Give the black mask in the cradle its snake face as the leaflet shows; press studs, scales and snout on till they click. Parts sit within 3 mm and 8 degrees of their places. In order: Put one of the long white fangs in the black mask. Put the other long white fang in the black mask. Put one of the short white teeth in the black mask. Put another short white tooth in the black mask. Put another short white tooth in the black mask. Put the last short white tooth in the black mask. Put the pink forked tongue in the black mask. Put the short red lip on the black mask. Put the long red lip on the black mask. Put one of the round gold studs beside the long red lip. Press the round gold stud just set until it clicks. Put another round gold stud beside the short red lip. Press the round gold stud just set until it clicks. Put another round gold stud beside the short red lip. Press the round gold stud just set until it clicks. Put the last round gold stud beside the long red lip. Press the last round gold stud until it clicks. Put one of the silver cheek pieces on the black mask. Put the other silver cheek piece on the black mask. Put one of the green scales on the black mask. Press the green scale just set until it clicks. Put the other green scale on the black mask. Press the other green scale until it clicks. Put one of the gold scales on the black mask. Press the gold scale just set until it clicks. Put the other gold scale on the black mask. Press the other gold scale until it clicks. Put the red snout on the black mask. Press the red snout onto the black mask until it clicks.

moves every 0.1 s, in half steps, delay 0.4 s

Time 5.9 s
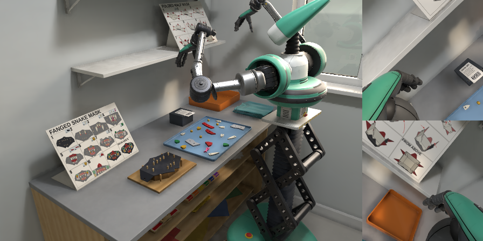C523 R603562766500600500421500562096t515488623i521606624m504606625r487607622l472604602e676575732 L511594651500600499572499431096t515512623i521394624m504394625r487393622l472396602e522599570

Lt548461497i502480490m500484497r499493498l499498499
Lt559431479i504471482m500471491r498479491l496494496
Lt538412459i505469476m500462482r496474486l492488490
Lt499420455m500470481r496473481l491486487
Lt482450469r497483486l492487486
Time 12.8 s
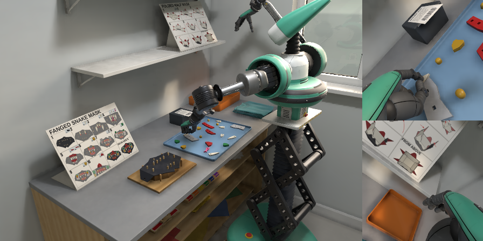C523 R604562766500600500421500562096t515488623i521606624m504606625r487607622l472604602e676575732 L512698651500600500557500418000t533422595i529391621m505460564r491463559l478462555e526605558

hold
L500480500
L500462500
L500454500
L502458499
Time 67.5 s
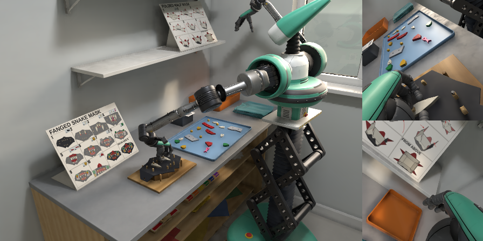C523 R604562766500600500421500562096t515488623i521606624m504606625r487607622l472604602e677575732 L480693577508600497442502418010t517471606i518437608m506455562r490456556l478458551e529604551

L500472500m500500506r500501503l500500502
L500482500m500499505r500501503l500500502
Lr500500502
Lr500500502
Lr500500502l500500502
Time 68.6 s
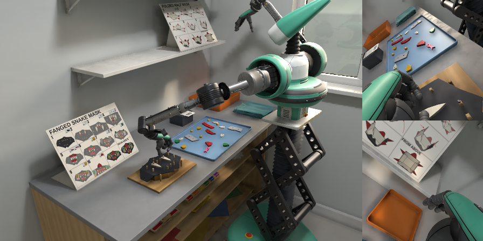C523 R604562766500600500421500562096t515488623i521606624m504606625r487607622l472604602e677575732 L480684577508600498442503418010t517471607i517435608m507456574r490460565l478460558e531599546

L552496594501492502500
L552498594501492502500
L552498593502492500500
L552500593502494500500
L552500593500494502500
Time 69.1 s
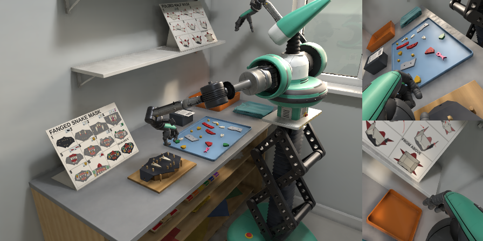C523 R604562766500600500421500562096t515488623i521606624m504606625r487607622l472604602e677575732 L489678593507600497445502416014t517473607i517433608m506456574r490460566l479461559e534596540

L552498594500492502500
L552498594501492502500
L552500593502492500500
L552500593502492500500e478500542
L552498593501494502500
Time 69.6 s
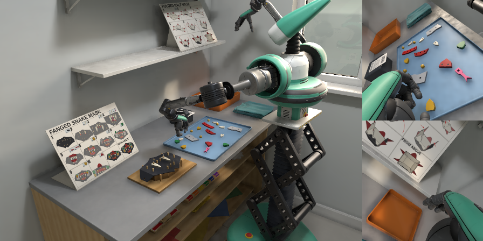C523 R604562766500600500421500562096t515488623i521606624m504606625r487607622l472604602e677575732 L502678618506600497451501413014t517473607i517433608m506456574r490460566l479461559e533596541

L552496594501494504500
L552500593501492502500
L552502594501492502500
L550506592501492502500
L550510592501494502500e483500578
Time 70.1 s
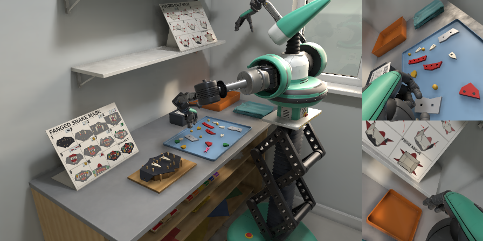C523 R604562766500600500421500562096t515488623i521606624m504606625r487607622l472604602e677575732 L516678643504600498457500410014t517473607i517433608m506456574r490460566l479461559e527597552

L549520590501494502500e488500586
L547526589501492502500
L547534589501492502500
L547540587501492502500
L546542585501494502500e517518594
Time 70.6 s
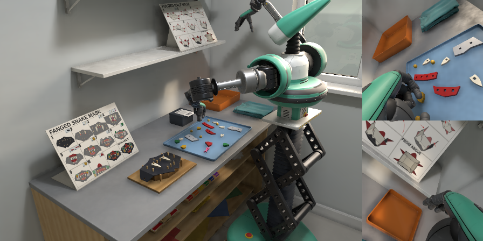C523 R604562766500600500421500562096t515488623i521606624m504606625r487607622l472604602e677575732 L530679669503600499463500407014t517473607i517433608m506456574r490460566l479461559e522599570

L544542584501494502500e523518594
L542542582501494502500
L540540575501494502500
L531532561501494502500
L524524545501494502500
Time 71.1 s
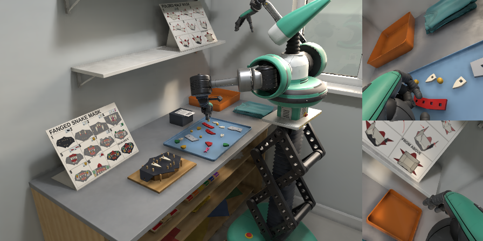C523 R604562766500600500421500562096t515488623i521606624m504606625r487607622l472604602e677575732 L543688692502600499469500405014t517473607i517433608m506456574r490460566l479461559e524602596

L512512526
hold
hold
hold
L498500500
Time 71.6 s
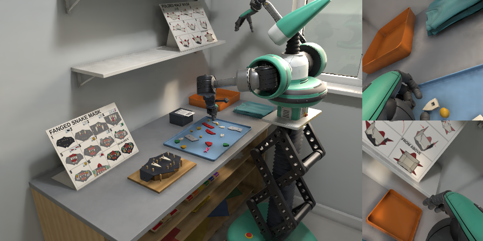C523 R604562766500600500421500562096t515488623i521606624m504606625r487607622l472604602e676575732 L553698711501600500474500404014t517473607i517433608m506456574r490460566l479461559e532609615

L498502500
L497512497
L495520495500502500500
L495526495
L499526498
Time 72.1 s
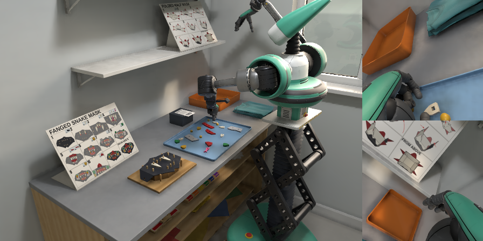C523 R604562766500600500421500562096t515488623i521606624m504606625r487607622l472604602e676575732 L553698712500600500474500403014t517473607i517433608m506456574r490460566l479461559e533609616

L500522500e508508508
L500518500
hold
hold
hold
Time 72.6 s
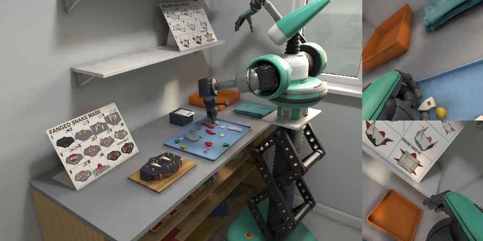C523 R604562766500600500421500562096t515488623i521606624m504606625r487607622l472604602e677575732 L552703711500600500473500404014t517473607i517433608m506456574r490460566l479461559e534613616

L500502500
hold
Lt501497500i500503500
L500500498t500495500i500505500
L502500499
Lt500497500i500505500
Li500504500
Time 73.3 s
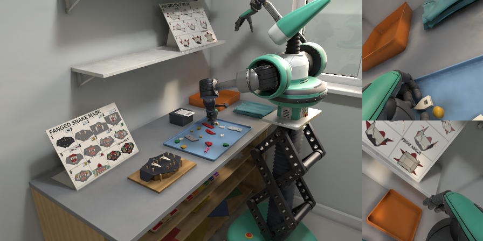C523 R604562766500600500421500562096t515488623i521606624m504606625r487607622l472604602e677575732 L552706711500600500473500404014t517473607i518433607m506456574r490460566l479461559e535614617

Lt500498500i500504500
L500498500t500501499i500501499
L500492500t501496497i501505497m500500498r500499498l500499498
L500482500t501492495i501508495m500500497r500500497l501500497
L500470500t501494498i501505498m500500497l501500497
L500464498t500498499i500502499m500500497r500500497l501500497
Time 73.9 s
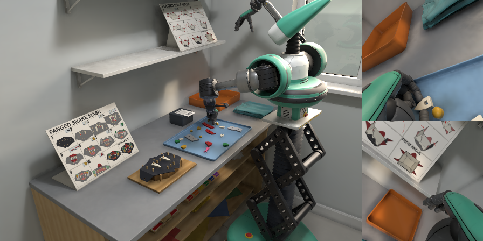C523 R604562766500600500421500562096t515488623i521606624m504606625r487607622l472604602e677575732 L553705711500600500473500404006t517468607i518439608m507456574r490460566l479461559e535614617

L500474500t500499499m500500497r500500497
L500490500m500500497r500500497l500500498
L500498500t500497499i501506499m500500497r500500497l500500498
hold
Lm500500497r500499497l500499498
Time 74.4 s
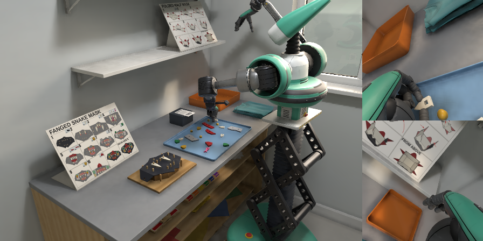C523 R604562766500600500421500562096t515488623i521606624m504606625r487607622l472604602e677575732 L553700711500600500473500404004t518467606i518440607m507456571r490460563l479461556e533610615

L500496500
L500498500t500496498i501505497m500500497
L500514500r499499499l500499499
L500532500
L502532500
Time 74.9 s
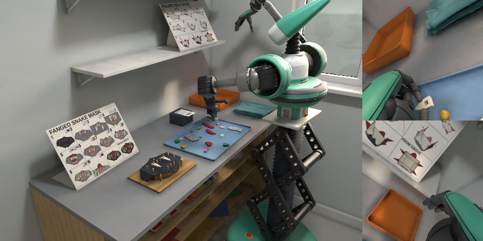C523 R604562766500600500421500562096t515488623i521606624m504606625r487607622l472604602e677575732 L553699711500600500473500404004t518468606i518441608m507456566r491460559l479460553e533610615

L500522500m500499499r500498499l500499499
L500512500
hold
hold
hold
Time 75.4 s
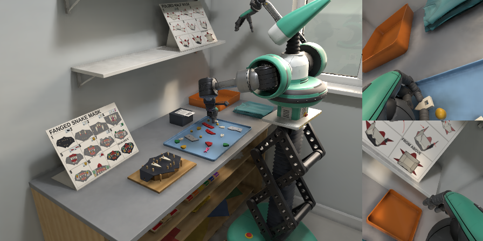C523 R604562766500600500421500562096t515488623i521606624m504606625r487607622l472604602e677575732 L553703711500600500473500404004t518468606i518440608m507456563r490459557l478459551e534613616

L500498498t500498499i500503499
L500496500t499500500i500501500
Lt500501500i500499500
L500498500t500502500i500498500
Lt500503500i500498500
Lt500503500i500497500
